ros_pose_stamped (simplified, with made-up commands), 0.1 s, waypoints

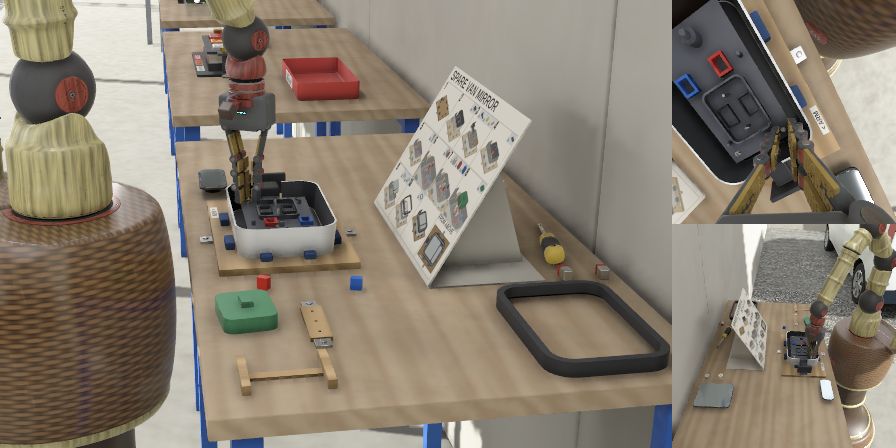R 395 59 60, 0 0 -100, -64 77 0, 13. Base. Camera -467 -1617 658, 50 80 -33, 85 -53 1
pose: {position: {x: 0.3954, y: 0.0585, z: 0.0597}, orientation: {x: 0.341, y: -0.940, z: 0.001, w: 0.002}}
gripper: {position: 0.0126}
base: {forward: 0.0000, left: 0.0000, turn_left: 0.000}

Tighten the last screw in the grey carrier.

pose: {position: {x: 0.3929, y: 0.0595, z: 0.0596}, orientation: {x: 0.562, y: -0.827, z: 0.001, w: 0.002}}
base: {forward: 0.0006, left: 0.0003, turn_left: 0.000}
